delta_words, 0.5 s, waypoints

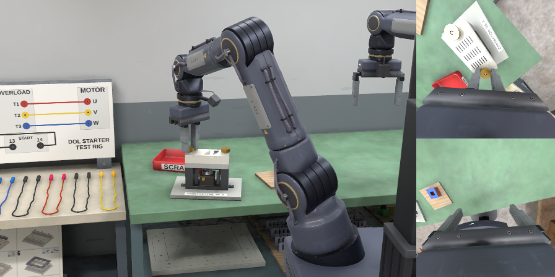R 487 339 1524, 0 100 0, 100 0 3, 110. L -49 449 1427, 0 100 0, -70 0 -71, 23. Base. Camera 577, 0 29 96, 100 0 0

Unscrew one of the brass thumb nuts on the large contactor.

R right 0 tipaway 0 L down 1 ccw 51 close 23
